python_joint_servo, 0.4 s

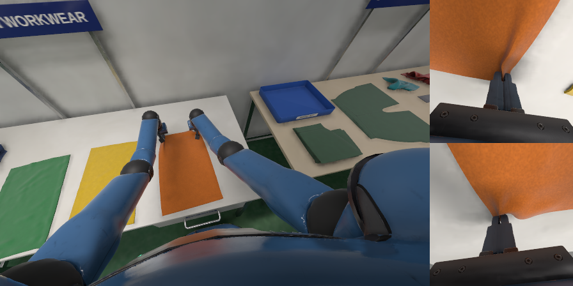R joints -17 48 35 -5 -58 14, 750 -29 846, 42 5 -91, -9 100 2, 2. L joints -3 45 43 -2 -73 8, 732 185 846, 25 2 -97, -8 100 0, 4. Torso joints 681. Base. Head -12 55. Camera 101 -15 1596, 56 -12 -82, -21 -98 0
right.servo_j([-0.294, 0.831, 0.607, -0.083, -1.012, 0.240])
right.gripper.move(0.002)
left.servo_j([-0.057, 0.780, 0.746, -0.031, -1.276, 0.143])
left.gripper.move(0.004)
torso.move(0.681)
base.move(0.000, 0.000, 0.000)
head.move(-0.211, 0.961)

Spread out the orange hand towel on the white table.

right.servo_j([-0.278, 0.833, 0.587, -0.090, -0.943, 0.254])
right.gripper.move(0.000)
left.servo_j([-0.067, 0.786, 0.719, -0.037, -1.166, 0.127])
left.gripper.move(0.000)
